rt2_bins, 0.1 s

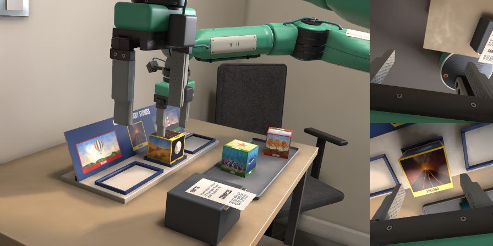R 720 40 106, 1 -4 -100, -11 -99 3, 86. L 512 480 282, 0 0 -100, 0 -100 0, 110. Base. Camera 260 883 401, 43 -86 -28, -88 -47 9

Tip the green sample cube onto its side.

0 116 127 133 117 124 99 55 128 128 128 128 128 128 0 128 128 128
